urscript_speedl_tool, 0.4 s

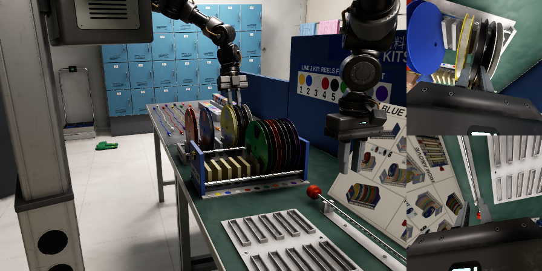R 317 272 651, 0 100 0, -97 0 -25, 22. L 116 240 1204, 8 94 -33, 97 0 25, 20. Base. Camera 413, -1 28 96, 100 3 0

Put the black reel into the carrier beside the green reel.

speedl(in_tool([0.000, 0.000, 0.000, 0.00, 0.00, 0.00]), a=5) # right
rq_move(204) # right
speedl(in_tool([0.001, -0.001, 0.002, 0.00, 0.00, -0.02]), a=5) # left
rq_move(217) # left
set_base([0.000, 0.000, 0.000])
